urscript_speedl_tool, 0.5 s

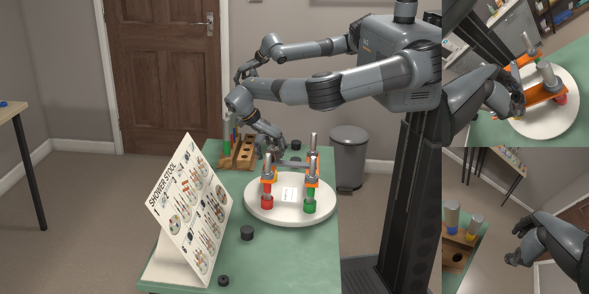R 95 682 1870, 0 100 1, -93 0 38, 49, tips 17 14 124, 26 79 124, 6 80 125, -13 41 67. L 145 739 1354, 0 100 -2, -100 0 2, 42, tips 17 -17 123, 26 -75 125, 6 -76 125, -13 -40 65. Base. Camera 916, -1 46 89, 100 3 0

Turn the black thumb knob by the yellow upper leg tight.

speedl(in_tool([0.000, 0.000, 0.000, 0.00, 0.00, 0.00]), a=5) # right
rq_move(125) # right
set_thumb([0.000, 0.000, 0.000]) # right
set_index([0.000, 0.000, 0.000]) # right
set_middle([0.000, 0.000, 0.000]) # right
set_ring([0.000, 0.000, 0.000]) # right
speedl(in_tool([0.001, -0.001, 0.001, 0.00, -0.01, -1.91]), a=5) # left
rq_move(147) # left
set_thumb([-0.001, -0.003, 0.000]) # left
set_index([0.000, 0.000, 0.000]) # left
set_middle([0.000, 0.000, 0.000]) # left
set_ring([0.000, 0.000, 0.000]) # left
set_base([0.000, 0.000, 0.000])
